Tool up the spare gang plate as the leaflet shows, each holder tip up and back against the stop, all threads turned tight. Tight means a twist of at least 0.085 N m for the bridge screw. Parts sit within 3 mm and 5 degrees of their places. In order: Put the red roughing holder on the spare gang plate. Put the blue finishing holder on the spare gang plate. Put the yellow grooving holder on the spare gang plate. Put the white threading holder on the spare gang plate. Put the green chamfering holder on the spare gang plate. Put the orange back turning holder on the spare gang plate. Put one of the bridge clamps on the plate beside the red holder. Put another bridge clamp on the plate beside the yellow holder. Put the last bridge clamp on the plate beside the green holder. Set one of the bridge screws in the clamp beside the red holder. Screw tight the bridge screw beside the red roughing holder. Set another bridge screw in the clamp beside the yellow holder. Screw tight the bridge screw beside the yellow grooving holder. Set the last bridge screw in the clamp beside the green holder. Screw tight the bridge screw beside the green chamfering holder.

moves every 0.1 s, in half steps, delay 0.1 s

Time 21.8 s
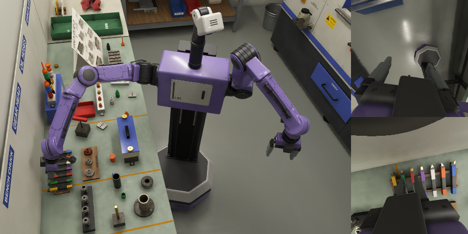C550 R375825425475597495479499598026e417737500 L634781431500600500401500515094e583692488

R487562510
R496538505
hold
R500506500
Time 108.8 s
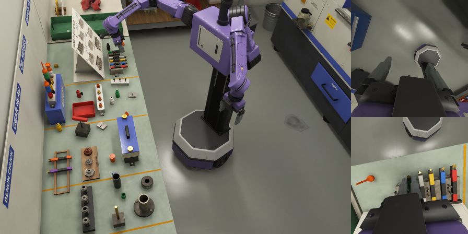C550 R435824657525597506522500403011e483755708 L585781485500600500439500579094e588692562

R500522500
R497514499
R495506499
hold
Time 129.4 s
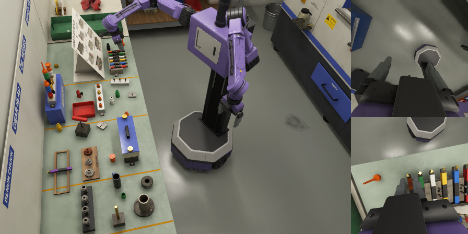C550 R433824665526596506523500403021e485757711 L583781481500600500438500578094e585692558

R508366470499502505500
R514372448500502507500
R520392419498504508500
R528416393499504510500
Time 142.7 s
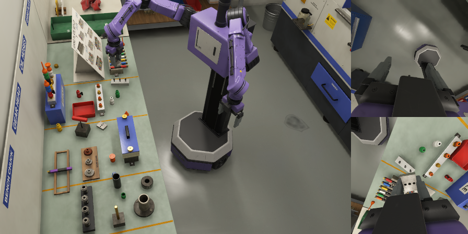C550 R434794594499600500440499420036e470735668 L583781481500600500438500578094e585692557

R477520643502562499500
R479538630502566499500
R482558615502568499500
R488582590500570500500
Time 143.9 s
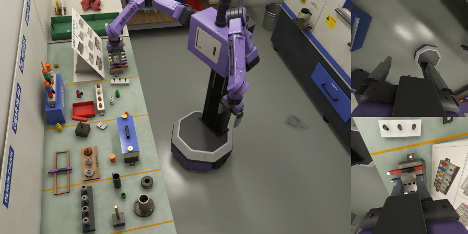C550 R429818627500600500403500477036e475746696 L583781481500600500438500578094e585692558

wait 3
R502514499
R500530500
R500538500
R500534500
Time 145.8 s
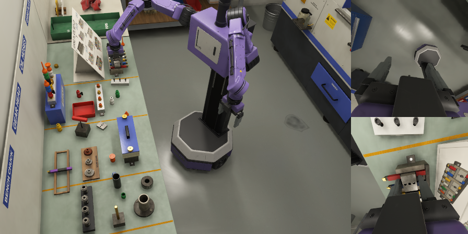C550 R429827627500600500403500477042e474748694 L583781481500600500438500578094e585692558

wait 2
R502468499
R502434499
R502396499500502500500
R503376501500510500500e513474514
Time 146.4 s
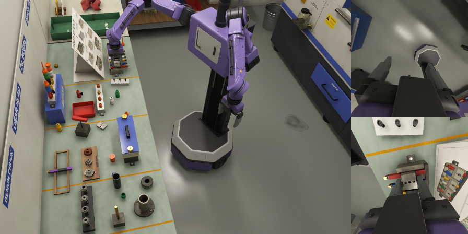C550 R429824627500600500403500477042e474747694 L583781481500600500438500578094e585692558

R504366500500534500500e513468511
R508368498500562500500e510468506
R511392496500582500500
R515424494500586500500
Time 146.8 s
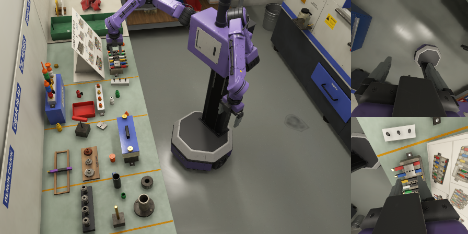C550 R430804627500600500400500491042e476743697 L583781481500600500438500578094e585692558

R513458495502564499500
R508480498
hold
hold
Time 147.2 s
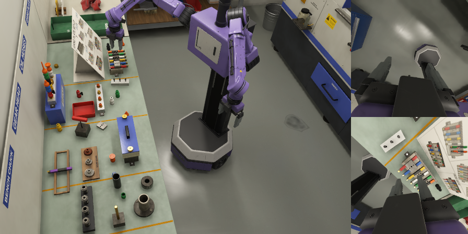C550 R432794626500600500404500529042e477739697 L583781481500600500438500578094e585692558

hold
hold
B503500504
B511500515
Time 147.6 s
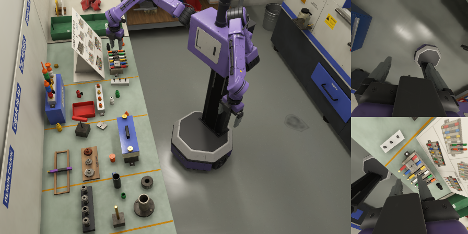C550 R432794626500600500405500531042e477738696 L583781481500600500438500578094e585692558

B523501531
L499504494 B535501546
R495504487 B544502558
B551503566
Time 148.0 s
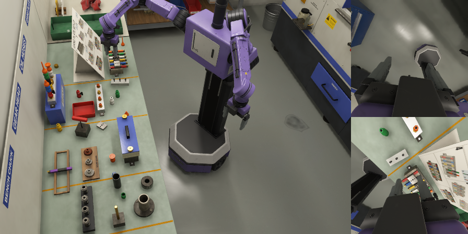C550 R424794604500600500402500521042e465739682 L589781475500600500430500572094e584692552

R500500493500500500500 L502502496 B555504573
B555504572
B552503568
B547503559
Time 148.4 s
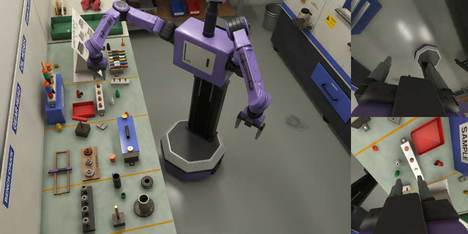C550 R416794552500600500400500500042e440738639 L605781461500600500417500555094e583691536

B539502550
L500498504 B528501537
R502498508 B516501520
L500496507
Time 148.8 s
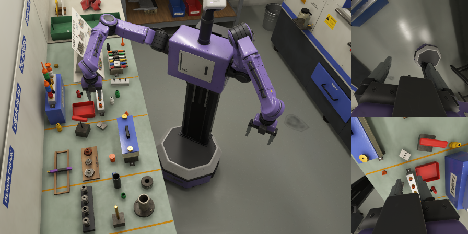C550 R416794518500600501401500487042e427738604 L615782453500600501410500544094e584691525

R500496512
hold
R499500503
hold
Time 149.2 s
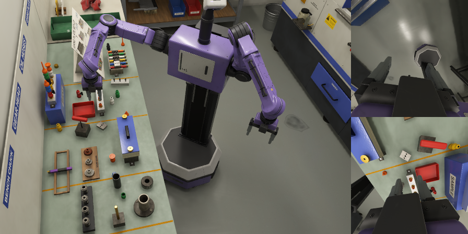C550 R416794519500600500401500487042e427739602 L616781455500600500410500543094e584692524

L500502496
hold
hold
hold
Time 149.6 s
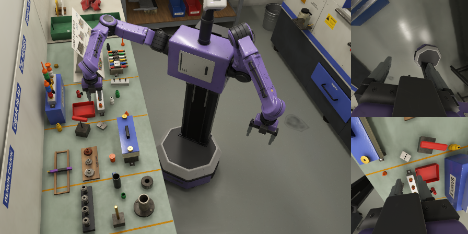C550 R416794519500600500401500486042e427739602 L616781454500600500410500543094e584692524

hold
hold
R512512484500530500520
R521528472500558500500
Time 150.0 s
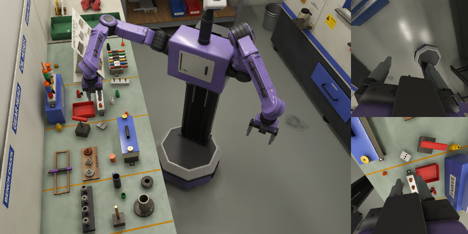C550 R416794519500600500401500487042e427739602 L616781454500600500410500543094e584692524

R526562466500584500500
R525596467500594500500
R518622476500588500500e497514463
R511632487500572500500
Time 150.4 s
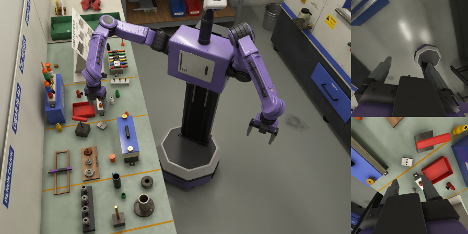C550 R420804514500600501405500530062e427736597 L616781454500600500410500543094e584692524

R504620495499546498500
R502598499497524499500
R502564499
hold
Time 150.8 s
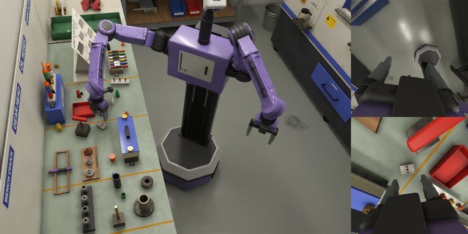C550 R421822512500600500415500553062e426740592 L615781454500600500410500543094e584691524

hold
R501504502500500500500
hold
hold
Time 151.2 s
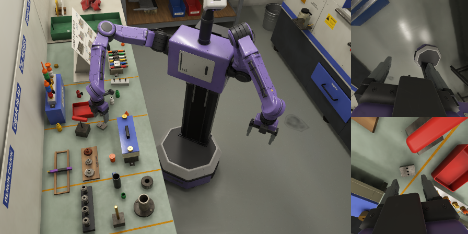C550 R421825512500600500416500554062e426741591 L616781454500600500410500543094e584691524

hold
hold
R500498500
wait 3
R498518492
R496536486
R496556481
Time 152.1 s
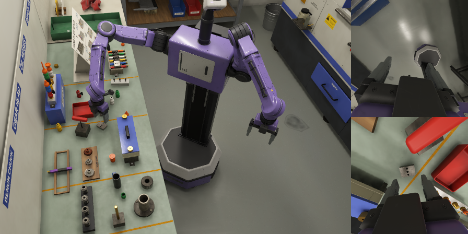C550 R421826512500600500416500554062e426741591 L616781454500600500410500543094e584691524

R496566481500502500500e500524465
R497564488
R499552494
R499532498
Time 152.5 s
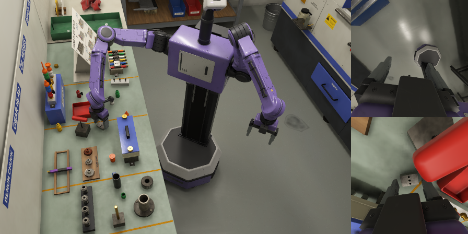C550 R420836509500600501416500554062e426744585 L616781454500600500410500543094e584692524

R500516500
hold
hold
hold
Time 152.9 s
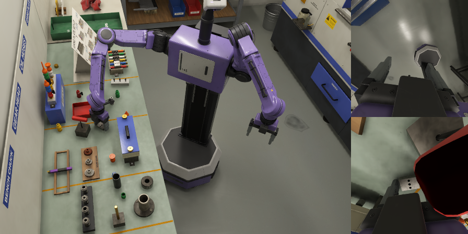C550 R420839509500600500416500555062e426745583 L616781454500600500410500543094e584692524

R500500500500500500460
R500500500500500500460
R500500500500500500460
R500500500500500500490
R500500500500500500490
R500500500500500500490
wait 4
R500466500
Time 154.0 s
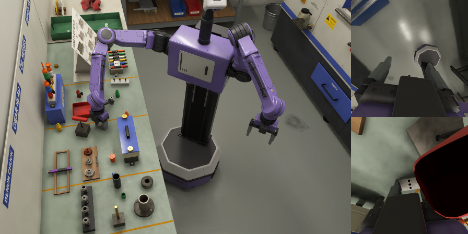C550 R420839509500600500416500555047e426745583 L616781454500600500410500543094e584692524

R500432500
R502392499500504500500
R503370501500512500500e504460535
R502358503500528500500e507456535
